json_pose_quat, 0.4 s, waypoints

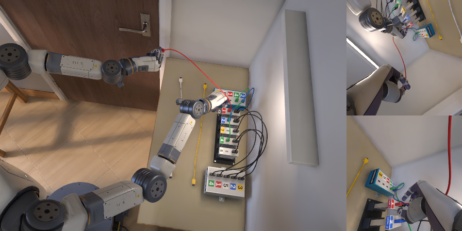R 770 -468 955, 20 -55 -81, 97 1 23, 11, tips 15 28 124, 15 65 125, 6 44 74, -10 40 66, -21 39 61. L 775 -143 1131, 99 10 -10, -9 99 8, 0, tips 5 -48 120, 23 -47 123, 7 -45 62, -10 -43 56, -22 -42 51. Base. Camera 205 -489 2000, 37 17 -91, 49 -87 4
{"right": {"position": [0.770, -0.468, 0.955], "rotation": [0.284, 0.694, 0.650, -0.123], "gripper": 0.011, "thumb": [0.015, 0.028, 0.124], "index": [0.015, 0.065, 0.125], "middle": [0.006, 0.044, 0.074], "ring": [-0.010, 0.040, 0.066], "little": [-0.021, 0.039, 0.061]}, "left": {"position": [0.775, -0.143, 1.131], "rotation": [0.669, -0.006, 0.741, 0.060], "gripper": 0.000, "thumb": [0.005, -0.048, 0.120], "index": [0.023, -0.047, 0.123], "middle": [0.007, -0.045, 0.062], "ring": [-0.010, -0.043, 0.056], "little": [-0.022, -0.042, 0.051]}, "base": [0.000, 0.000, 0.000]}

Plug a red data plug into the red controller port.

{"right": {"position": [0.719, -0.396, 0.995], "rotation": [0.232, 0.697, 0.671, -0.102], "gripper": 0.012, "thumb": [0.015, 0.027, 0.124], "index": [0.015, 0.067, 0.125], "middle": [0.006, 0.043, 0.073], "little": [-0.021, 0.039, 0.060]}, "left": {"position": [0.763, -0.155, 1.116], "rotation": [0.713, 0.049, 0.694, 0.085], "thumb": [0.017, -0.057, 0.116], "index": [0.019, -0.036, 0.117], "little": [-0.021, -0.042, 0.051]}}
